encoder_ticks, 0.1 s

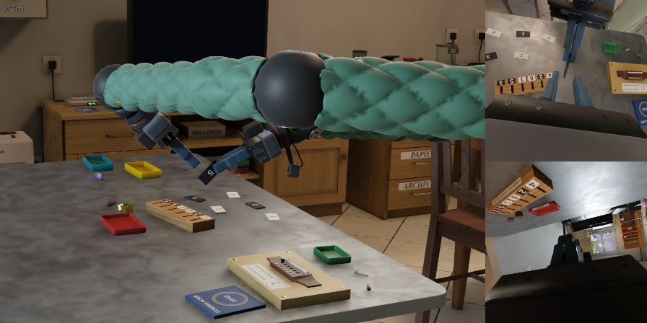R joints 73 21 -79 100 35 -46 46, 858 202 143, 63 63 -46, -71 71 0, 3. L joints 95 36 -102 62 140 -98 71, 900 243 159, -50 -50 -70, -71 71 0, 28. Torso joints 490. Camera 50 1581 514, 47 -86 -22, -87 -49 3
2879,2291,1152,3191,2441,1527,2573,3,3131,2455,883,2759,3646,929,2861,28,490

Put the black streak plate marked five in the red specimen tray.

2880,2289,1152,3189,2441,1526,2573,0,3132,2457,883,2763,3646,929,2864,28,490
